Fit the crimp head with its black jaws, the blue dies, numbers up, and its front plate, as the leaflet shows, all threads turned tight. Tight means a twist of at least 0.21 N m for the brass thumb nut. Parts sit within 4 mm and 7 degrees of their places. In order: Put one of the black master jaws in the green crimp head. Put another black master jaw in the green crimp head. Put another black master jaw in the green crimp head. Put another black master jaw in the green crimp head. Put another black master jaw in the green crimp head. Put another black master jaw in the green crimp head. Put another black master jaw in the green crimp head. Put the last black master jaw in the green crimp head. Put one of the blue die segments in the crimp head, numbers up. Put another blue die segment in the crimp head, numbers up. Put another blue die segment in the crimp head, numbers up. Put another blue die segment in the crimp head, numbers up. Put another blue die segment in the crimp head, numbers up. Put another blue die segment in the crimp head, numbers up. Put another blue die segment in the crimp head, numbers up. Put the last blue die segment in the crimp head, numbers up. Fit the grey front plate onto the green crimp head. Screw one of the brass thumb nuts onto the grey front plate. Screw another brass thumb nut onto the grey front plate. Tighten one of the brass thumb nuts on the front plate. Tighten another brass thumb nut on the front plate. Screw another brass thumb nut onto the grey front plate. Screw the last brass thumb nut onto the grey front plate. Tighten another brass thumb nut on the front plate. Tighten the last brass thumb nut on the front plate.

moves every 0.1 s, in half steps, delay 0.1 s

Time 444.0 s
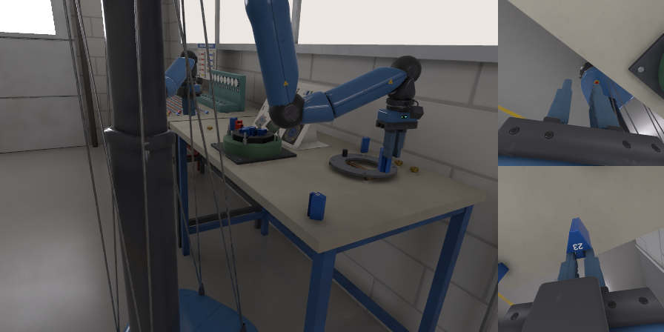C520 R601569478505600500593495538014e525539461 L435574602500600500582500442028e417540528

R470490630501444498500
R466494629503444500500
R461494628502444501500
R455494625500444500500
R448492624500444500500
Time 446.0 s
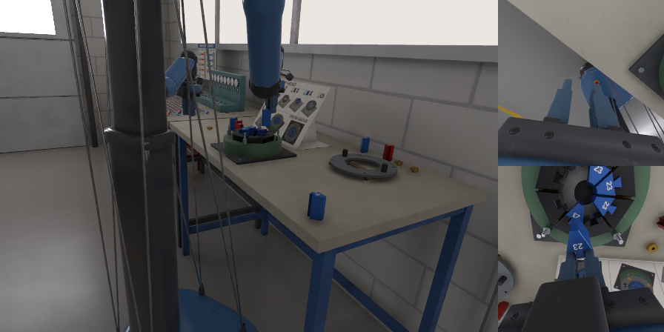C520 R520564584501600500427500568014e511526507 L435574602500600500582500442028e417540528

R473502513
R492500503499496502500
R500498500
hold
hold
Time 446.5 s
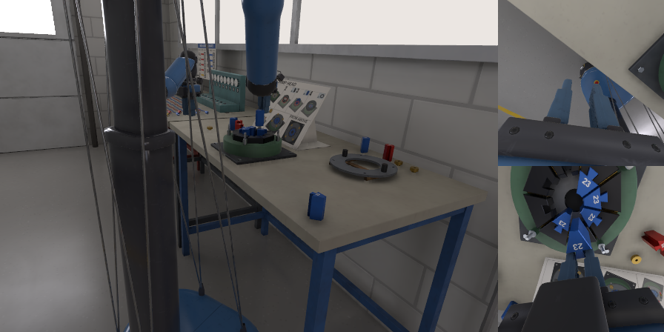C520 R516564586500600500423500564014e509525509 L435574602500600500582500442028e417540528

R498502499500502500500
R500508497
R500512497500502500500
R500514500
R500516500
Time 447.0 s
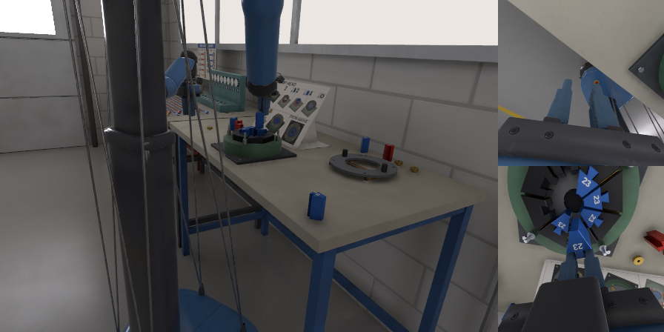C520 R516568586500600500424500565014e509526508 L435574602500600500582500442028e417540528

R500516500
R498514499
R500512497
R498508499
hold
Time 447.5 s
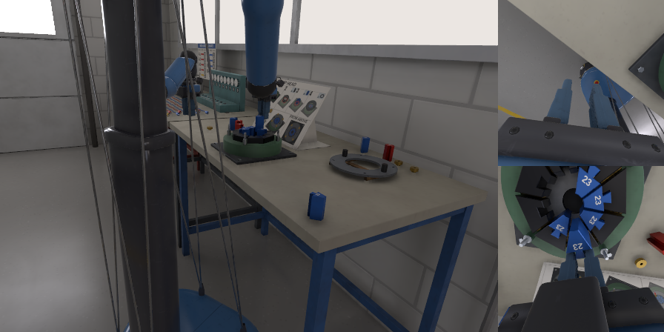C520 R516571586500600501424500565014e509526508 L434573602500600500582500442028e417540528

R498510499499500502500
hold
R500506497
R500496497
R498486499
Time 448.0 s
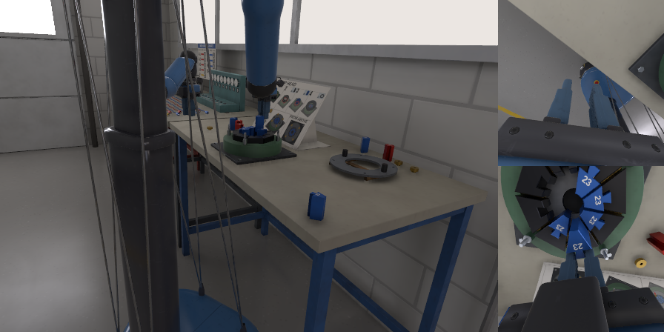C520 R516571586500600500424500565014e509526507 L435574602500600500582500442028e417540528

R500482500
hold
hold
hold
hold
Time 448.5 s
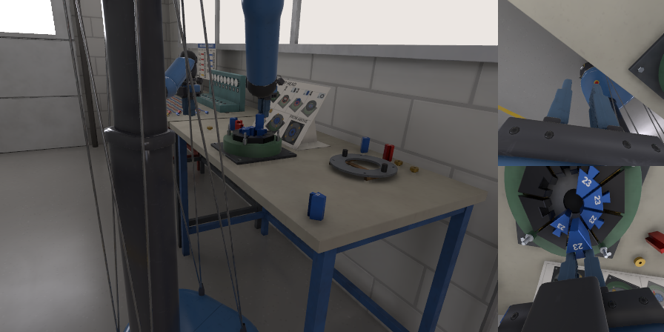C520 R516569586500600500424500565014e509526508 L435574602500600500582500442028e417540528

hold
R498504499500498500500
R498508499500496500500
R498506499
R498502499
R498504499
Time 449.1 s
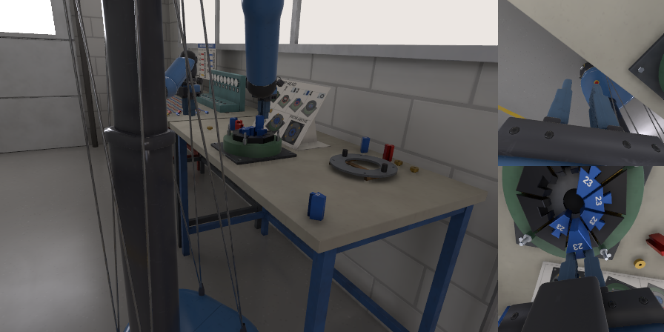C520 R516571586500600500423500563014e509526508 L435574602500600500582500442028e417540528

R498508499
R500506500
hold
hold
hold
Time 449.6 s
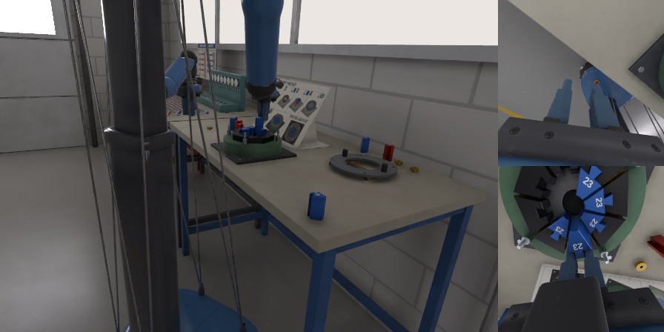C520 R516572586500600500423500564014e509526507 L435574602500600500582500442028e417540528

R500514500
R500532500
R500540500
R500536500
R500526500
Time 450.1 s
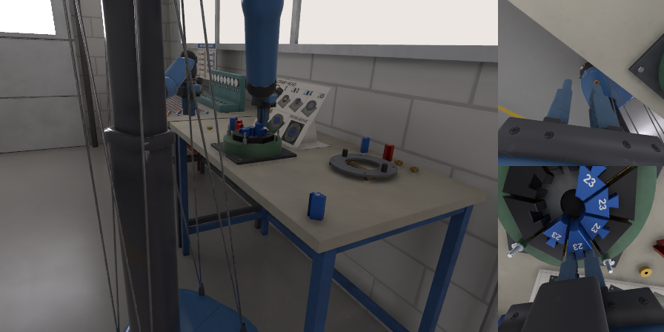C520 R516581586500600500423500563014e509527506 L435574602500600500582500442028e417540528

R500516500500500500514
R500508500
hold
hold
hold
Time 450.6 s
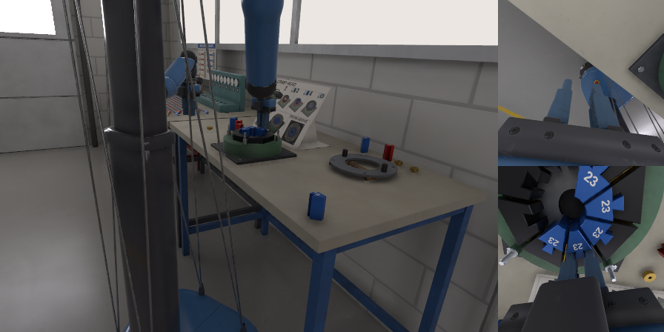C520 R516583586500600500423500563026e509527507 L435574602500600500582500442028e417540528

hold
R500496497
R500482497
R503470497500502500500
R517464486500512500500
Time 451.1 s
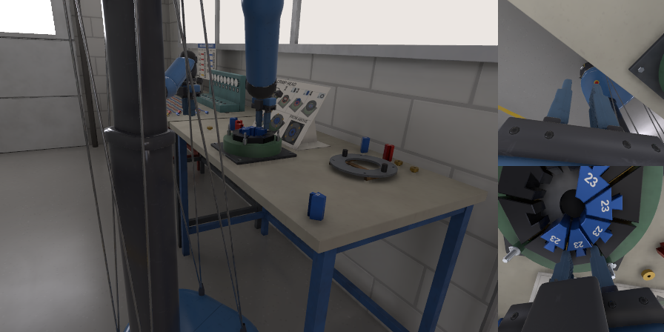C520 R517579586500600500424500565028e509527506 L435574602500600500582500442028e417540528

R535464469500526500514
R556468450500540500500
R573474436500552500500
R588480425499564502500
R595482418499570502500
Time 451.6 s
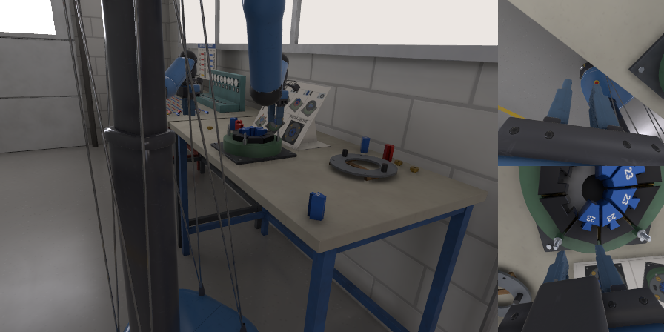C520 R533571572500600501457499590042e515532496 L435574602500600500582500442028e417540528

R597486415498572499500
R597490415498574499500
R599494416500572500500
R600498415501572498500
R599500413500574497500
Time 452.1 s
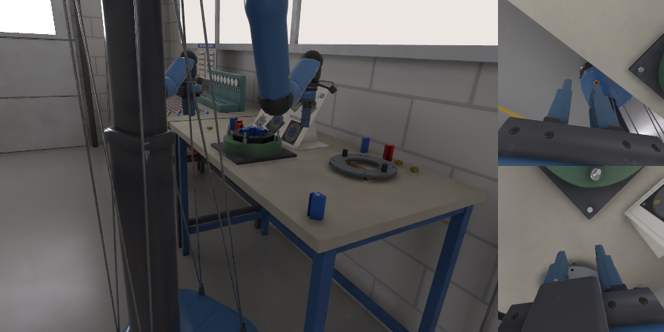C520 R560569548500600502525498597042e521536483 L435574602500600500582500442028e417540528

R600502415498574499500
R600504415497572500500
R599506416496572502500
R599508416499572502500
R600510415500572500500
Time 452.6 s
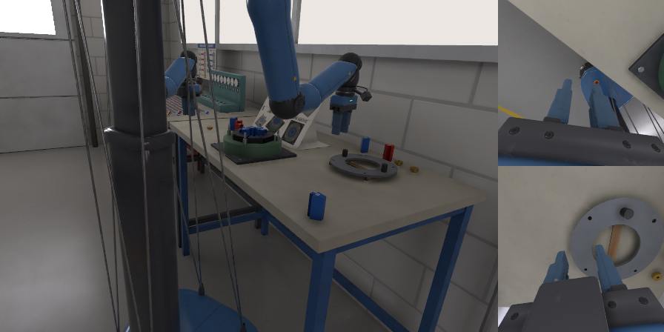C520 R588570525499600501581500558042e529536477 L435574602500600500582500442028e417540528

R600510415498574499500
R600510415498574499500
R600512415498572499500
R601512413498572499500
R600510415498574499500
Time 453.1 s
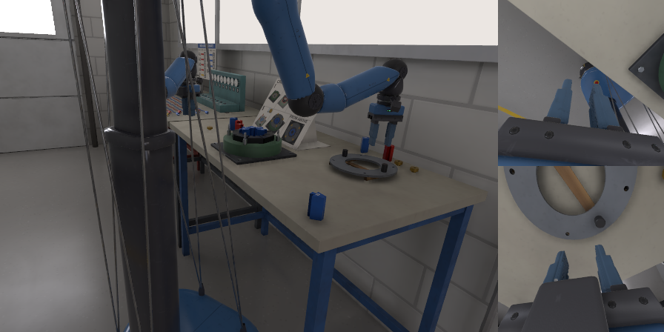C520 R615573501500600501600501492042e542532472 L435574602500600500582500442028e417540528

R600510415498574499500
R600510415498572499500
R600510415498572499500
R593508422498566499500
R583506431500558500500
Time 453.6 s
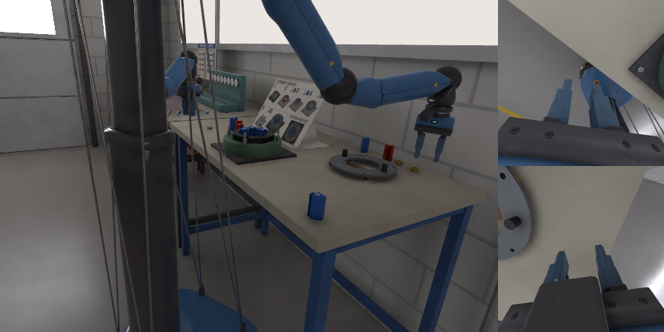C520 R642576478499600500572501430042e563520466 L435574602500600500582500442028e417540528

R564504447501546498500
R545504463500534497500
R524502481498518499500
hold
R500498500
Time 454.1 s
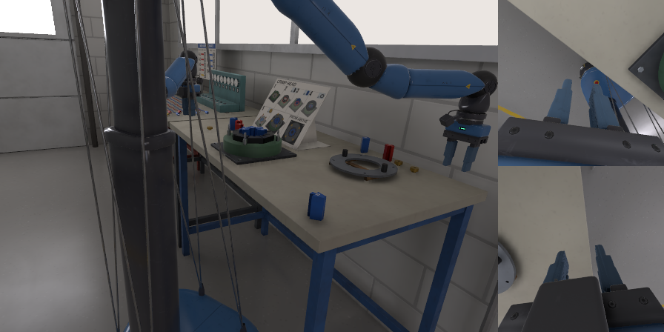C520 R652577469499600500551501414042e573510463 L435574602500600500582500442028e417540528

hold
hold
hold
B501501502
B506503510
B512506520
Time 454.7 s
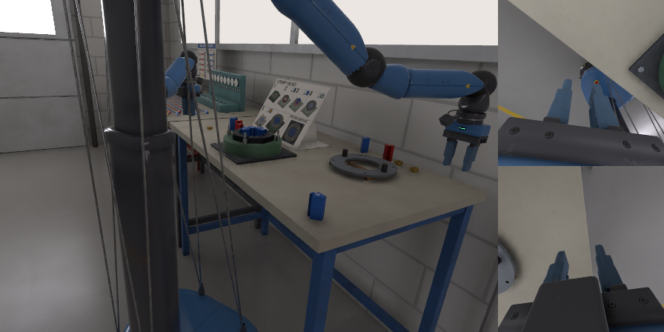C520 R652577471500600500552501414042e573510466 L434573602500600500582500443028e417540529

B518509529
B524513537
B528516545
B530517550
B532517553
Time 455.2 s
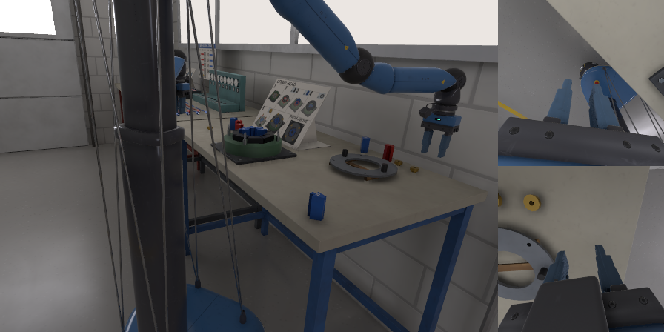C520 R650578520499600500565500424042e573510500 L414574614500600500590500456028e409540538

B532518553
B531518552
B529516548
B526514543
B521512536
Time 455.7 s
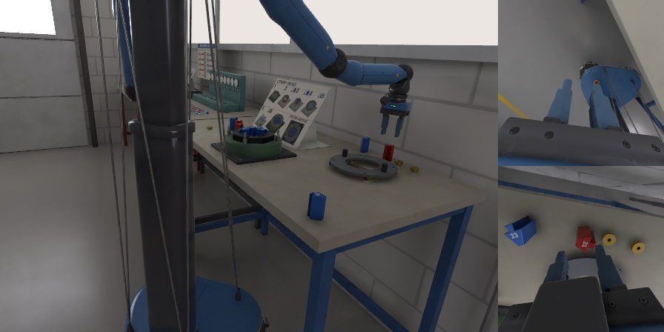C520 R639577572500600500577500436042e566510542 L389574624500600500596500473028e397540549

B516509527
B510505517
hold
hold
hold
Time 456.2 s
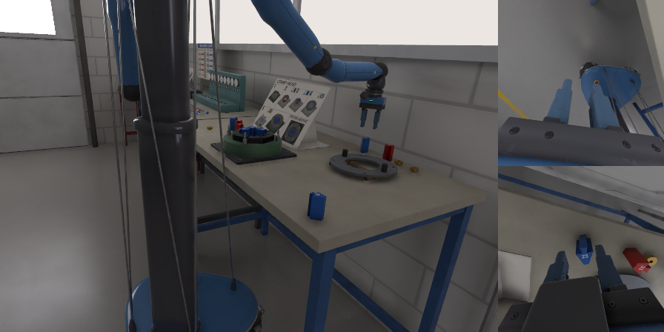C520 R631577592500600500581500442042e562510554 L379574626500600500598500480028e393540551

hold
hold
hold
hold
hold
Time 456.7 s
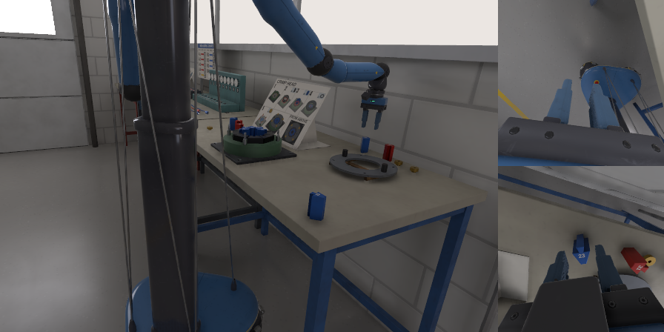C520 R632577592500600500581500442042e562510554 L379574626500600500598500480028e393540551

hold
hold
hold
R498510501e500510500 L500510500e500510500
R498524501e500524500 L498524501e500524500
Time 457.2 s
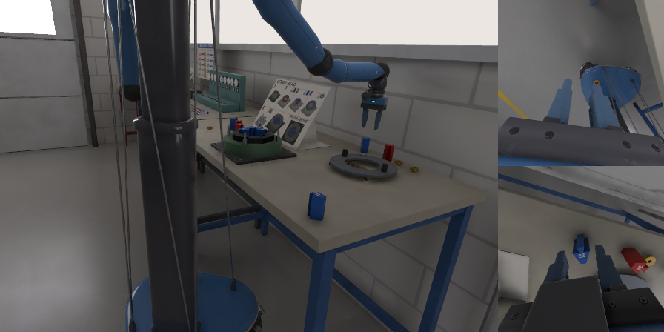C520 R632578591500600500581500442042e562511554 L380574625500600500598500480028e393541551

R498530501e500532500 L498532501e500532500
R500524500e500528500 L500526500e501528502
R502512499e500514500 L502512499e500516500
hold
hold
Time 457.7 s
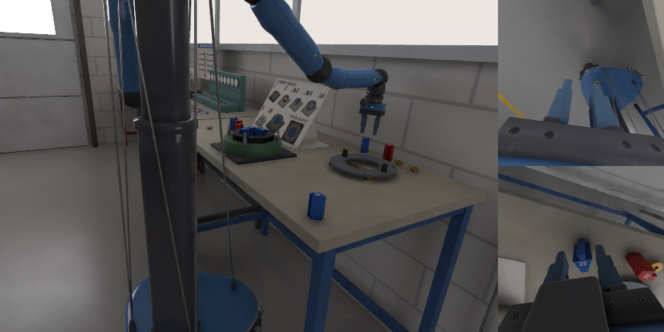C520 R632583591500600500581500442042e562517554 L380580625500600500598500480028e393546551

hold
hold
R499516503
R497530504
R497530504
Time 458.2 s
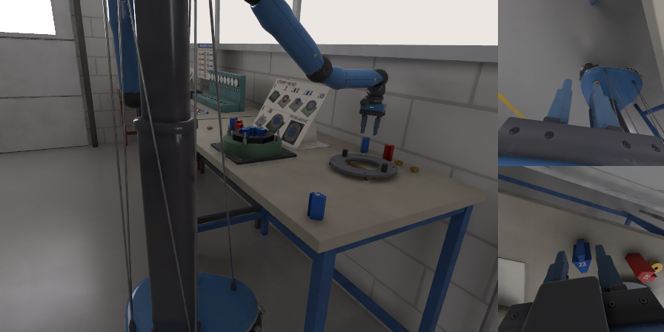C520 R632586592500600500581500442042e562516554 L379580625500600500598500480028e393546551

R499526503500498500465
R498516501
hold
hold
hold
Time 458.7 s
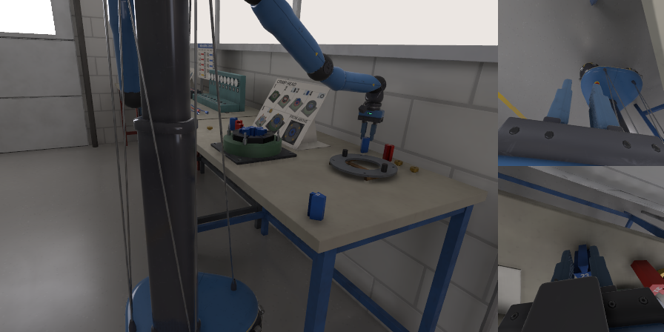C520 R631590592499600500582500443015e563515555 L380580625500600500598500480028e393546551

hold
R497496499 L497500504500500500514
R481480489500494500500 L487500519
R461462479500486500500 L476502538500498500500
R437460466500480500500 L463504558500496500500
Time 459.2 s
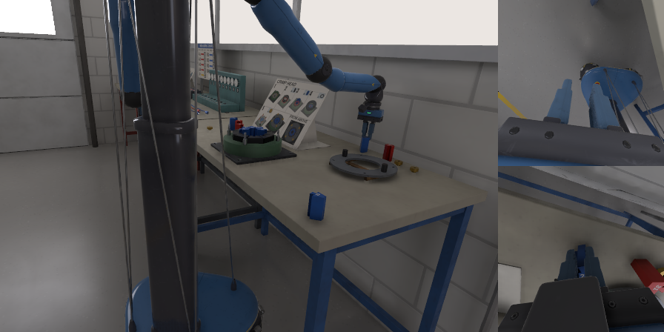C520 R629588591500600500584500445014e557522552 L378580628500600500598500480029e392546555

R420462458500476500500 L452506572500496500500
R402470454500470500500 L443506589500496500500
R388476452500464500500 L437506604500496500500
R378484454498462501500 L435506609502494499500
R375488460499462503500 L433506610503494501500
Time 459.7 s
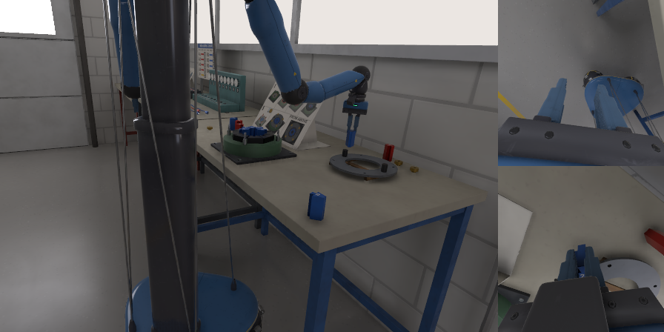C520 R603580579501600501596500471014e532540539 L363582652500600499599500484042e383537580

R373490472500462500500 L438504603501496502500
R371494484501462497500 L444504591501496502500
R369496499501462497500 L455502573503496501500
R371496513500462500500 L468502553
R378498532500462500500 L481500529503498501500
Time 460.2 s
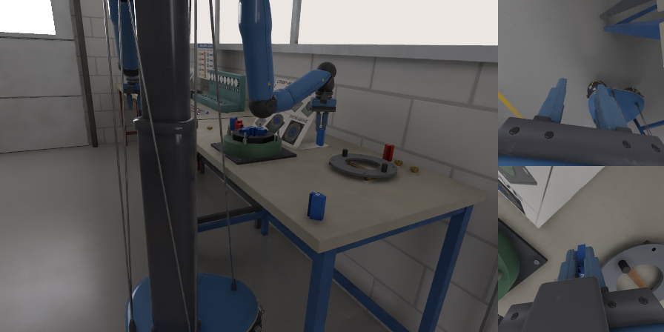C520 R568578574502600502600497506014e506547525 L348583677500600499599500488042e373517603

R385498553501462502500 L494498510
R394496571501462502500
R403496584503462501500
R413492597503472501500
R421490604503484501500
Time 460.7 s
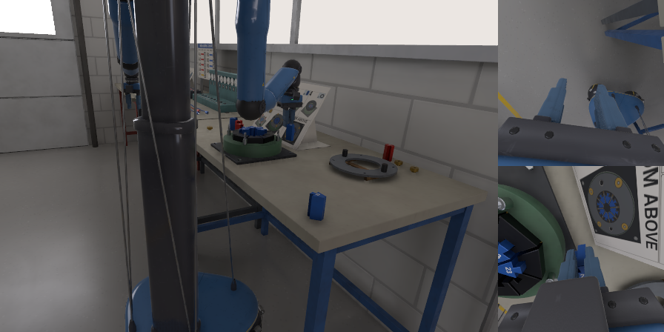C520 R538578592502600503591497540014e503547525 L347583679500600500599500489042e373516604

R428486610503492501500
R432480612
R437474614
R439468618501500502500
R440464620
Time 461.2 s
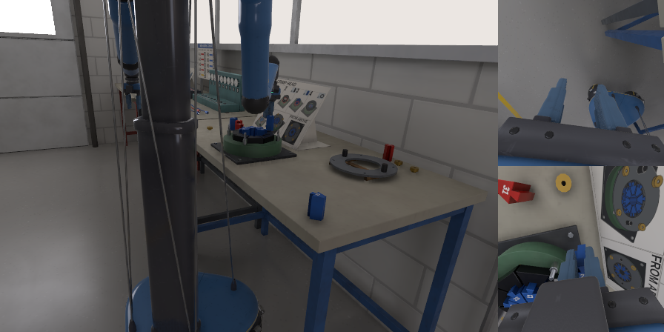C520 R519574622501600504589497545014e506543549 L347583679500600500599500489042e373516604

R442460619499500503500
R444456611496500502500
R448454600494500501500
R456460579496500500500
R467466556
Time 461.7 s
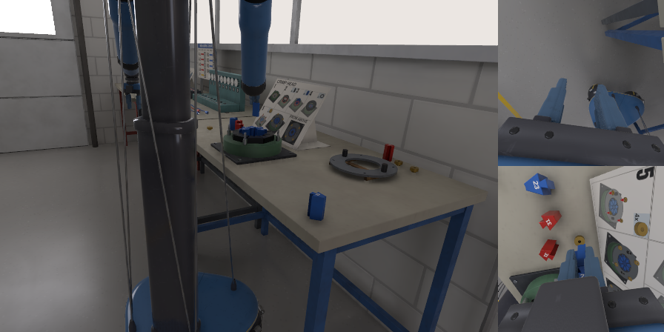C520 R504564651499600500589500545014e502529577 L347584679500600500599500489042e373516604

R482478531
R494488510 L501498497
hold
hold
hold
